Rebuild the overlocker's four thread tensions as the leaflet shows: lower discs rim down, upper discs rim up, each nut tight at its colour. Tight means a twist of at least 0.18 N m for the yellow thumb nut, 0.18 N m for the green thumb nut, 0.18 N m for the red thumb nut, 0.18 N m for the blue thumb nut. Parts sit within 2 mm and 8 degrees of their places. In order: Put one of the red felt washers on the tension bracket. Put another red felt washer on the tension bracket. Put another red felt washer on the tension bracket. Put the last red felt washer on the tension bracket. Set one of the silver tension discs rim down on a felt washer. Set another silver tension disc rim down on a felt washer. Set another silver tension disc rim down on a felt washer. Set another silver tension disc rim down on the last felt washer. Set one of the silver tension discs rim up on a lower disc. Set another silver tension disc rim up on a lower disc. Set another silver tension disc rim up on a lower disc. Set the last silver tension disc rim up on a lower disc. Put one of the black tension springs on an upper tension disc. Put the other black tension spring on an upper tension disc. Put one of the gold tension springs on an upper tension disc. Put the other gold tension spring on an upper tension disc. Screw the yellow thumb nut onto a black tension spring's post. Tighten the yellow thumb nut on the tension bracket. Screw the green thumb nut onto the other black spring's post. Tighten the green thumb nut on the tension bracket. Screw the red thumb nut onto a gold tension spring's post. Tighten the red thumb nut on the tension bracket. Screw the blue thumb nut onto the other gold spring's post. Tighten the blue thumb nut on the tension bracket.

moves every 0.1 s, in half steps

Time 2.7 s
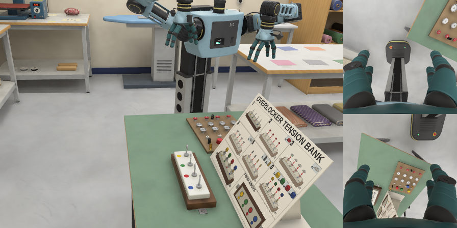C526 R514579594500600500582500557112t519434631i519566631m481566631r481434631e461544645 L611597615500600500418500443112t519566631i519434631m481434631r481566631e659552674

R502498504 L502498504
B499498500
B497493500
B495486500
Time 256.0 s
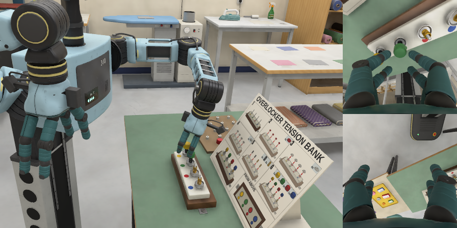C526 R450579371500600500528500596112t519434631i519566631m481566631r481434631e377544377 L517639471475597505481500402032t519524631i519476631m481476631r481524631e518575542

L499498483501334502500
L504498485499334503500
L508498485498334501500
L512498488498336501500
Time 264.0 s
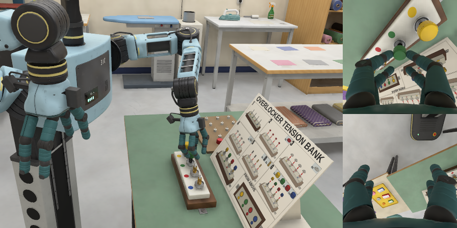C526 R450579371500600500528500596112t519434631i519566631m481566631r481434631e377544377 L525641468522597486554500584021t519518632i519481632m481483631r481518631e516568550

L501500506500464500500t500499500i500503499m500501500r500499500
Lt500493496i500514494m500509496r500491496
Lt500485492i500526487m500519490r500481490
Lt500480490i500531483m500525486r500475486
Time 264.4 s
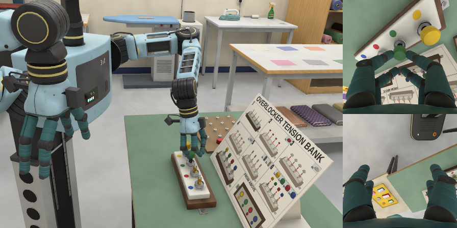C526 R451579371500600500528500596112t519434631i519566631m481566631r481434631e377544377 L525641468523597488545500589019t519517630i519482631m481494626r481506626e517568549

Lm500518490r500482490
Lt500479491i500532483m500517491r500483491
hold
hold
L495498498500546500500
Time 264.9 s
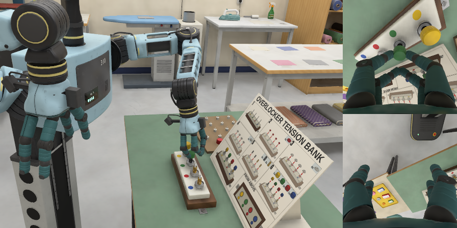C526 R450579371500600500528500596112t519434631i519566631m481566631r481434631e377544377 L525641468523597488545500589018t519517630i519482631m481495626r481506627e517568549

L490498494500592500500
L487498491500628500500
L483498492499644498500e494506529
L482498495499648498500
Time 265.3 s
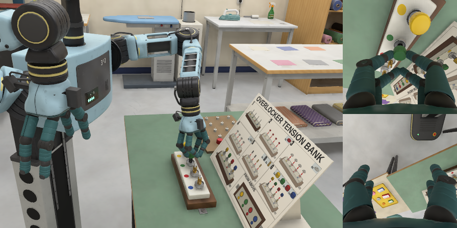C526 R451579371500600500528500596112t519434631i519566631m481566631r481434631e377544377 L524641466513597478586500552018t519517630i519483631m481495627r481506627e516569553

L479498499497650499500
L479498503498652501500
L481498507498652501500
L481498511498652501500
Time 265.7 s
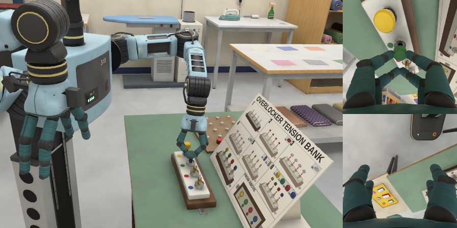C526 R451579371500600500528500596112t519434631i519566631m481566631r481434631e377544377 L520641466492597476596501473018t519517630i519483631m481495627r481506627e516572554

L482498513498652501500
L485498516500652500500
L489498519499652498500
L492498520499652498500e507502450
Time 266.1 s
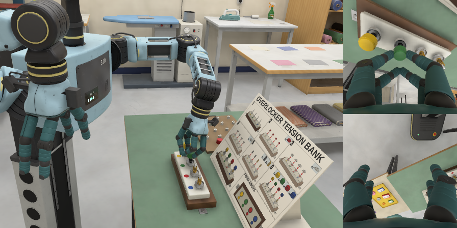C526 R450579371500600500528500596112t519434631i519566631m481566631r481434631e377544377 L518641468477597489545501411018t519517630i519483631m481495627r481506627e517575549

L495498522498652501500
L500498522500652500500
L503498521500650500500
L507498519500650500500
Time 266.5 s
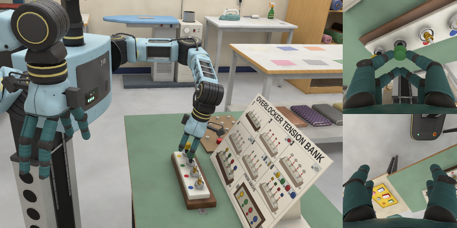C526 R450579371500600500528500596112t519434631i519566631m481566631r481434631e377544377 L517641471476597509465500406018t519517630i519483631m481495627r481506627e518575541

L510498517500650500500
L513498514500652500500e500486467
L514498511500652500500
L517498508500652500500
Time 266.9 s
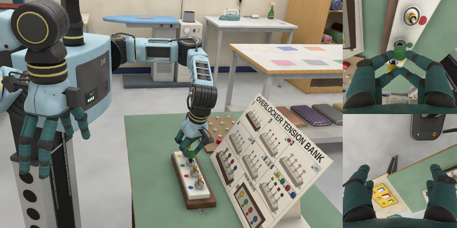C526 R450579371500600500528500596112t519434631i519566631m481566631r481434631e377544377 L519641474488597523412500452018t519517630i519483631m481495627r481506627e518573536

L515498504500648500500
L514498502502634499500
L513498498502618499500
L510498498500606500500
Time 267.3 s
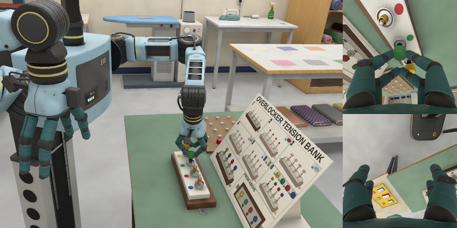C526 R450579371500600500528500596112t519434631i519566631m481566631r481434631e377543377 L523641474509597524406500535018t519517630i519483631m481495627r481506627e518571535

L509498496500600500500
L508498494500598500500
L506498495500592500500
L505498496500568500500
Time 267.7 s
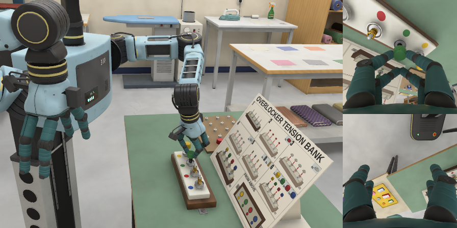C526 R450579371500600500528500596112t519434631i519566631m481566631r481434631e377543377 L524641473519597517432500574018t519517630i519483631m481495627r481506627e518570538

hold
hold
hold
Li501532482r500483490
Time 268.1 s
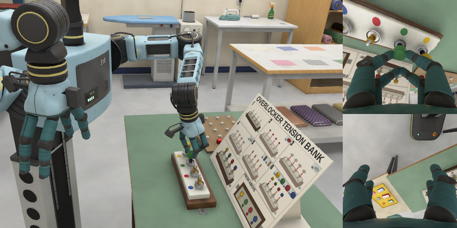C526 R450579371500600500528500596112t519434631i519566631m481566631r481434631e377544377 L525641472523597513451500587018t520517630i519483631m481495627r481506627e518570539

hold
L499498503500504500500
L500498500500516500500
L500498500500532500500i501532482
L501498497500544500500i501532482
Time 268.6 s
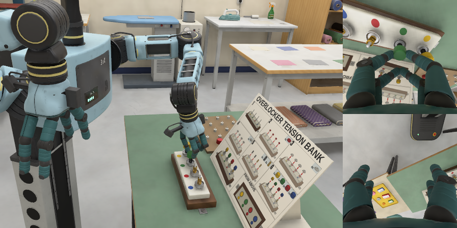C526 R450579371500600500528500596112t519434631i519566631m481566631r481434631e377544377 L525641472524596512456500590018t520517630i519483631m481495627r481506627e518570540

L501498497500548500500i501532482
L499498498500536500500i502532482
Li502532482
Li502532482
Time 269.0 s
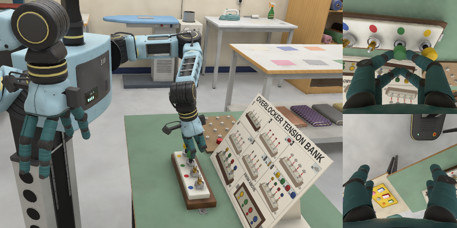C526 R450579371500600500528500596112t519434631i519566631m481566631r481434631e377543377 L525641471526596506476500597018t520516630i519483631m481495627r481506627e518569542

Li502532482
Li502532482
L499498503500500500500i502532482
Li502532482
Li502532482
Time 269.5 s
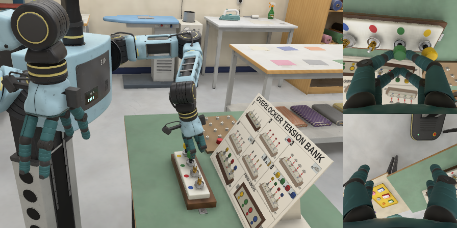C526 R450579371500600500528500596112t519434631i519566631m481566631r481434631e377544377 L525641471526596507475500597018t520516630i519483631m481495627r481506627e518569542

Li502532482
Li503532482
Lt499485494i502525488m500513493r500487493
Lt500495498i501509497m500504498r500495498
Lt500501500i500499500m500499500r500501500
Lt500503500i500497500m500497500r500503500
L499496503t499500500i500500499m500500499r500501500
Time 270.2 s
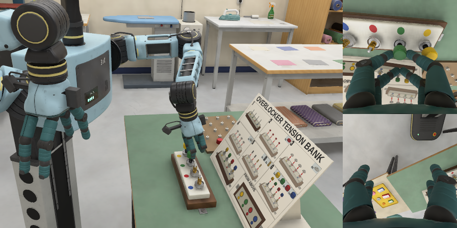C526 R450579371500600500528500596112t519434631i519566631m481566631r481434631e377543377 L526641471526596506476500597022t520519630i519481631m481493627r481508627e518569542

L499484503t500502500i500498500m500498500r500502500
L497468504t499506500i500494500m500489502r500510502
L494456510500492500500t499508500i500493500m500486503r500513503
L488452521500482500500t499504500i500496500m500486503r500513503
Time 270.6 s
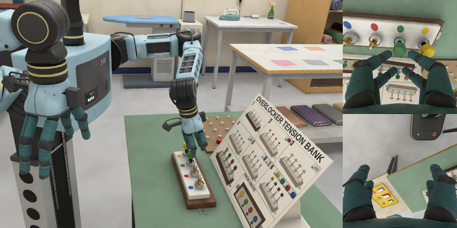C526 R450579371500600500528500596112t519434631i519566631m481566631r481434631e377544377 L525637471526596506475500597032t519524630i519476631m481485628r481515629e517568542

L479462541500460500500r500509502
L473476559500438500500m500494502r500506501
L462492584500408500500
L456508603500382500500t500500501
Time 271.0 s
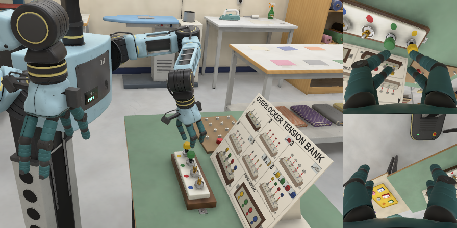C526 R450579371500600501528500596112t519434631i519566631m481566631r481434631e377544377 L522633479523597513449501586035t519525630i519474631m481476631r481524631e517566547

L453516611500362500500
L454522613501354502500e484514569
L460522607501350502500
L467524602503348501500
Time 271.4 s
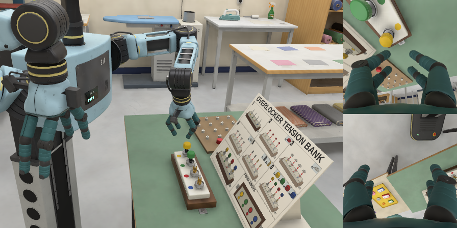C526 R450579371500600501528499596112t519434631i519566631m481566631r481434631e377544377 L514635496508597524404501528035t519525631i519474631m481475631r481524631e514568558

L479524596503348501500
L489524589503348501500
L505524582501350502500
L518522571501350502500e447516585
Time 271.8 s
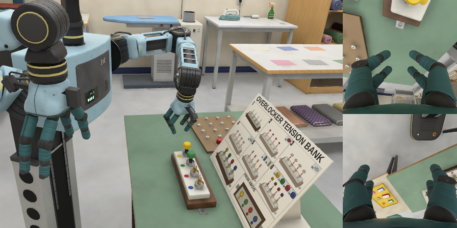C526 R450579371500600501528499596112t519434631i519566631m481566631r481434631e377544377 L511639510487597522414500448035t519525631i519474631m481475631r481524631e508572572

L537522560500350500500e448512573
L551522547502350499500e455510559
L565524535502350499500e463512544
L578524525500350500500e473512531
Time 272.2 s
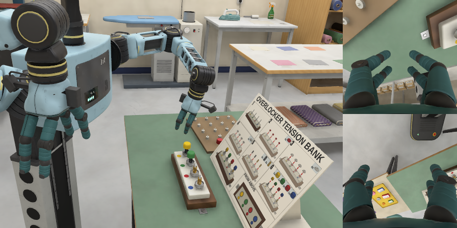C526 R450579371500600500528500596112t519434631i519566631m481566631r481434631e377543377 L518643518475597505479500402035t519525631i519474631m481475631r481524631e500574583

L589524515500352500500
L599524508500352500500
L609526501502352499500
L616526498501354497500
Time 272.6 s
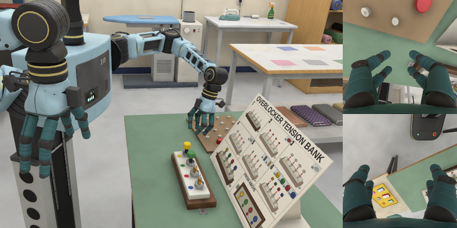C526 R451579371500600500528500596112t519434631i519566631m481566631r481434631e377543377 L531646519476596488548501412035t519525631i519474631m481475631r481524631e498576585

L613526495501368497500
L602522496501388497500e519502480
L577520494499420498500
L553514495498448496500
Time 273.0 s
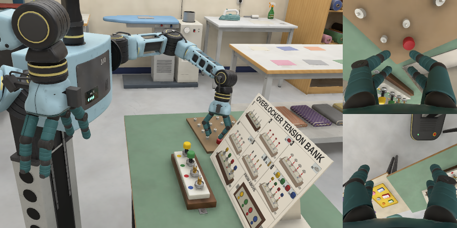C526 R451579371500600500528500596112t519434631i519566631m481566631r481434631e377543377 L549651519489597476593502464035t519525631i519474631m481475631r481524631e501577582

L528510498500472496500
L513504498
hold
hold
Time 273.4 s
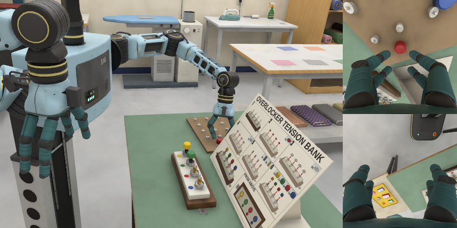C526 R450579371500600500528500596112t519434631i519566631m481566631r481434631e377543377 L554652518495597475598500481035t519525631i519474631m481475631r481524631e502577581

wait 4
L497498499
hold
hold
hold
L497510499
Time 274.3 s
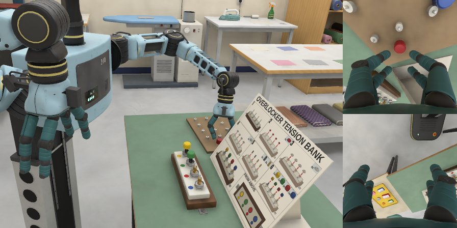C526 R451579371500600500528500596112t519434631i519566631m481566631r481434631e377543377 L554652518495597475598500481035t519525631i519474631m481475631r481524631e502577581

L496520500
L496528500
L496528502t500494500i500505500m500505500r500496501
L498524501
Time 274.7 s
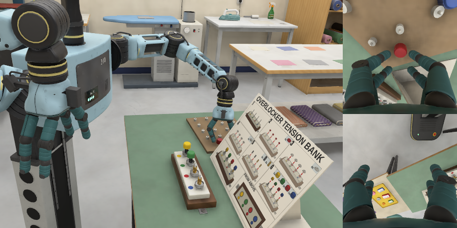C526 R451579371500600500528500596112t519434631i519566631m481566631r481434631e377543377 L554656518495597475598500481030t519523631i519476631m481477631r481523631e502578580

L498518501t500494500i500505500m500505500r500496500
Lt500496500i500505500m500505500r500495500
Lt500497499i500503499m500503499r500496499
Lt500494498i500508498m500508498r500491498
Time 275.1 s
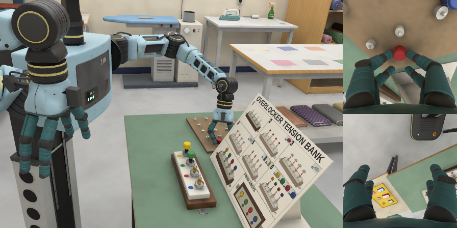C526 R450579371500600500528500596112t519434631i519566631m481566631r481434631e377543377 L554658518495597475598500481022t519518631i519480631m481482631r481518631e503579580

Li500508497m500507497r500492497
Lt500494498i500509498m500507498r500493498
hold
Lt500496499i500506498m500500501r500501500
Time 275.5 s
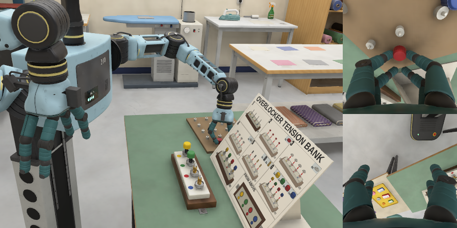C526 R450579371500600500528500596112t519434631i519566631m481566631r481434631e377543377 L554658518495597475598500481020t519517631i519481631m481489629r481511629e503579580

Li500505499m500498501r500502501
L498498501
L498486501
L496474500
L480464496498496501500
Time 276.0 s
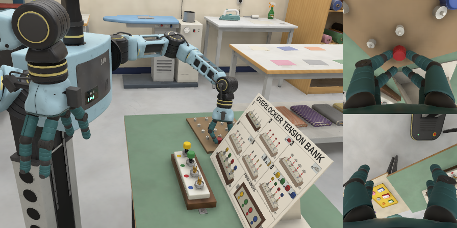C526 R451579371500600500528500596112t519434631i519566631m481566631r481434631e377543377 L554657518495597475598500481021t519517631i519480631m481488630r481513630e502579580

L459462493498490501500
L434460487500480500500
L411460480500474500500
L391456470500464500500
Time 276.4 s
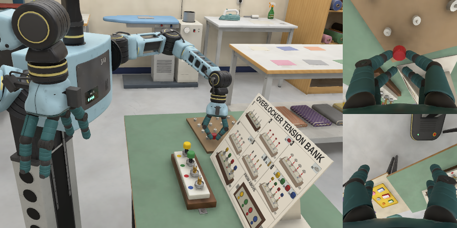C526 R451579371500600500528500596112t519434631i519566631m481566631r481434631e377543377 L546651516498597475599500489021t519517631i519480631m481487630r481513630e498577585

L374454458499454503500i500507498
L368452441499446503500i500508497m500501499r500499499
L372452426499442503500t500495499i500510497m500503499r500497499e498486501
L387452405498438501500t500494499e533478467
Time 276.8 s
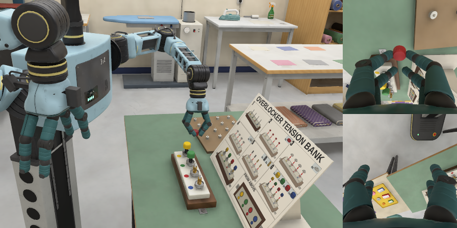C526 R450579371500600500528500596112t519434631i519566631m481566631r481434631e377543377 L529644509503597475599500512020t519517631i519481631m481488629r481512629e493575590

L407452387498436501500
L437456371498436501500
L465460357498436501500t500496499i500507498m500498501r500501501
L495474350498438501500t500497499i500505498m500497501r500503501
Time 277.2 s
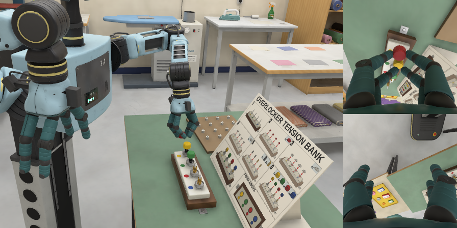C526 R451579371500600500528500596112t519434631i519566631m481566631r481434631e377544377 L516636489513597478587499549020t519517631i519481631m481490629r481510629e505571576

L518486347498438501500i500504499m500496501r500504501
L535496355498444501500t500498499m500496501r500504501
L544500369496450500500i500503499e536494352
L545502390497462499500m500497501r500503501e521498381
